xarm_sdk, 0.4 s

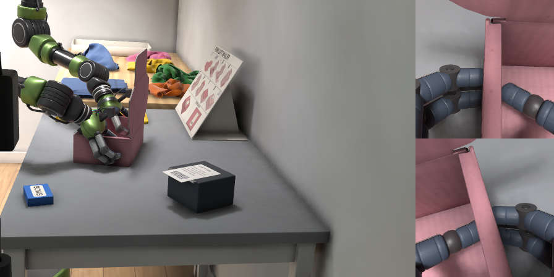R 552 -128 800, 67 5 -74, 6 -100 -2, 5, tips 0 -8 126, 12 12 131, -12 16 131. L 495 96 804, 63 20 -75, 23 -97 -7, 12, tips 0 22 127, 12 -7 131, -12 -6 131. Base. Camera 1166 -1416 1284, -26 92 -28, 95 29 7
right.set_servo_cartesian([551.9, -127.6, 799.7, -178.8, -42.1, 2.8])
right.set_gripper_position(34)
right.move_thumb(0.0, -8.1, 126.4)
right.move_index(11.5, 12.3, 131.1)
right.move_middle(-11.5, 15.9, 131.3)
left.set_servo_cartesian([495.1, 96.4, 803.8, -174.9, -41.4, 9.9])
left.set_gripper_position(80)
left.move_thumb(0.0, 22.3, 126.9)
left.move_index(11.5, -7.4, 131.3)
left.move_middle(-11.5, -6.0, 130.8)
base.move(0.0, 0.0, 0.0)

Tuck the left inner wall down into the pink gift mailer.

right.set_servo_cartesian([548.7, -123.0, 792.5, -178.8, -41.8, 2.4])
right.set_gripper_position(0)
right.move_thumb(0.0, -6.7, 126.1)
right.move_index(11.5, 5.8, 128.0)
right.move_middle(-11.5, 7.5, 128.0)
left.set_servo_cartesian([495.1, 95.9, 788.5, -172.9, -42.7, 9.3])
left.set_gripper_position(0)
left.move_thumb(0.0, 21.5, 126.9)
left.move_index(11.5, -0.2, 128.3)
left.move_middle(-11.5, 0.0, 128.1)
base.move(0.0, -0.2, 0.0)
